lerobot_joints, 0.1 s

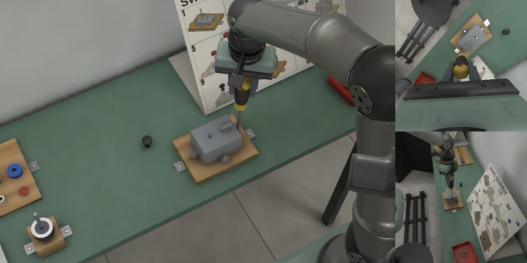R joints -16 11 -13 116 3 55 40, 450 31 214, -2 -1 -100, 61 79 -2, 31. Torso joints 505. Camera -165 480 1331, 44 -25 -86, -47 -88 1
{"j1.pos": -16.3, "j2.pos": 10.6, "j3.pos": -13.0, "j4.pos": 116.4, "j5.pos": 2.6, "j6.pos": 54.5, "j7.pos": 39.6, "grip.pos": 28, "t1.pos": 505.4}

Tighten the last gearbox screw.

{"j1.pos": -19.1, "j2.pos": 11.1, "j3.pos": -16.3, "j4.pos": 116.6, "j5.pos": 3.9, "j6.pos": 54.0, "j7.pos": 67.1, "grip.pos": 19, "t1.pos": 505.0}
